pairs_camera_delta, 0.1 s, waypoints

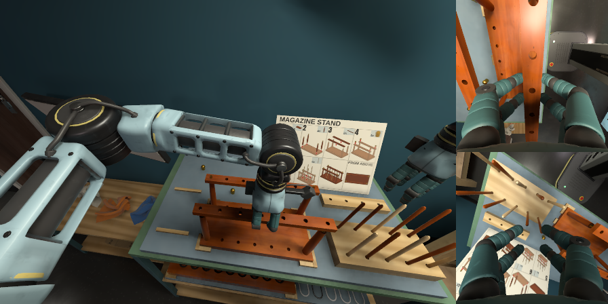R 416 90 400, 0 75 66, -93 25 -29, 27, tips 19 -21 131, 19 22 131, -19 21 131, -19 -21 131. L 87 161 429, 0 75 66, -13 65 -74, 21, tips 19 19 129, 19 -18 130, -19 -18 130, -19 19 130. Base. Head 7 41. Camera 1417, 0 -75 -66

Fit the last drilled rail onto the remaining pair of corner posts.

R: position x=+0 y=+0 z=+0 grip=-1 thumb thumb_x=+0 thumb_y=-1 thumb_z=+0 index index_x=+0 index_y=+0 index_z=+0 middle middle_x=+0 middle_y=+0 middle_z=+0 ring ring_x=+0 ring_y=+0 ring_z=+0 | L: position x=+0 y=+3 z=+2 grip=-15 thumb thumb_x=+0 thumb_y=-24 thumb_z=-11 index index_x=+0 index_y=+36 index_z=-22 middle middle_x=+0 middle_y=+37 middle_z=-23 ring ring_x=+0 ring_y=-36 ring_z=-21 | base forward=+0 left=+0 turn_left=+0.0
